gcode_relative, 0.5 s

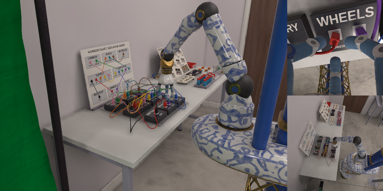R 464 -131 893, 0 0 -100, -67 -75 0, 32, tips 0 -24 147, 20 12 147, -21 12 147. Base. Camera -92 1018 1375, 49 -80 -34, -85 -52 0

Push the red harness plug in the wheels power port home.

G91 G1 X-0.1 Y0.9 Z-7.1 A0.0 B0.0 C0.0 S32.0
